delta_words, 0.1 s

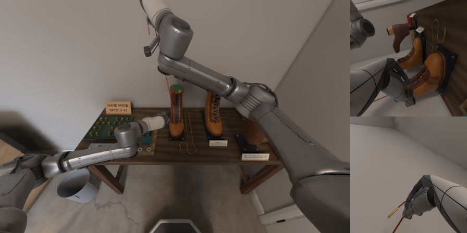R -95 14 581, -19 25 95, -41 -90 15, 0, tips 18 43 123, 19 58 125, 7 49 68, -11 46 60. L -79 447 484, 4 37 93, -99 13 -1, 5, tips 17 -35 123, 18 -66 124, 7 -47 80, -11 -44 71. Base. Head 0 42. Camera 618, 0 67 74, 100 0 0

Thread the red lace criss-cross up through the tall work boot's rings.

R left 5 up 63 away 1 tipaway 1 tipright 1t501510496i502491495m500500500r500499500 L right 8 up 1 near 1 tipaway 2 cw 2 tipleft 4 open 1t500499500i500500501m500500500r500500500 B500500500
